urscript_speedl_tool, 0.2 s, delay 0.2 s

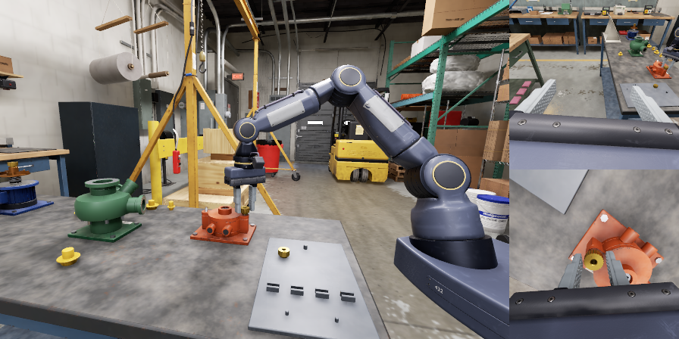R -24 227 671, 0 100 -1, -87 0 -50, 34. L 409 -56 60, -95 24 21, 23 7 97, 110. Base. Camera 1145, 0 17 99, 100 -2 0

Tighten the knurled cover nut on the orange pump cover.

speedl(in_tool([0.001, 0.002, -0.002, 0.01, 0.00, -0.66]), a=5) # right
rq_move(213) # right
speedl(in_tool([0.000, 0.000, 0.000, 0.00, 0.00, 0.00]), a=5) # left
rq_move(0) # left
set_base([0.000, 0.000, 0.00])
